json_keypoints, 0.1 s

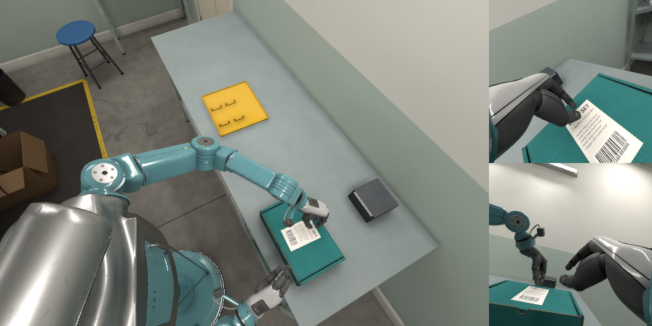R 483 -37 166, 68 60 -43, 60 -12 79, 5, tips 15 32 124, 16 62 125, 6 43 74. L 632 78 102, 0 -32 -95, -99 10 -3, 2, tips 15 -35 124, 16 -59 126, 6 -43 74. Base. Camera 387 -81 939, 7 47 -88, 98 -21 -3
{"right": {"points": [402.4, -108.8, 217.0, 475.8, -35.2, 155.8, 491.1, -38.2, 175.8], "thumb": [15.2, 32.0, 124.1], "index": [15.6, 61.5, 125.4], "middle": [6.4, 43.3, 74.2]}, "left": {"points": [632.5, 116.2, 215.8, 621.3, 79.2, 101.7, 642.8, 77.1, 102.3], "thumb": [15.1, -34.6, 124.2], "index": [16.0, -58.9, 125.5], "middle": [6.2, -43.5, 74.5]}, "base": [0.0, 0.0, 0.000]}

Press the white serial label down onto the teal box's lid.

{"right": {"points": [402.8, -108.9, 216.8, 476.2, -35.3, 155.5, 491.5, -38.2, 175.6], "thumb": [15.0, 32.0, 124.1], "index": [15.5, 61.5, 125.3], "middle": [6.4, 43.7, 73.7]}, "left": {"points": [632.5, 116.2, 217.6, 621.4, 79.3, 103.5, 642.9, 77.2, 104.1], "thumb": [14.6, -34.9, 124.5], "index": [15.6, -58.5, 125.8], "middle": [6.1, -43.4, 74.2]}, "base": [-0.1, 0.0, 0.000]}
